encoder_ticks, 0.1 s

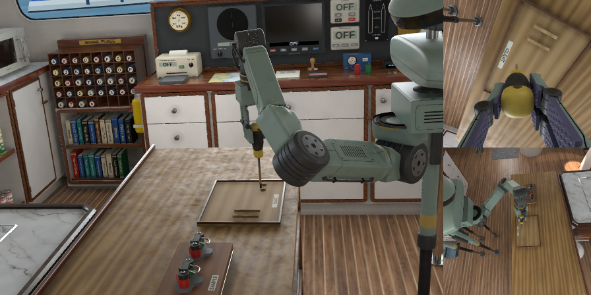R joints -45 102 49 109 58 115 173, 582 -86 220, -2 -14 -99, 95 32 -6, 31. Torso joints 619. Base. Camera 584 1419 685, 6 -95 -31, -100 -4 -7
1535,3207,2603,3289,2709,3359,4012,31,619,0,0,2048

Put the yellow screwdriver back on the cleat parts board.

1488,3277,2649,3299,2658,3272,3830,0,618,0,0,2048
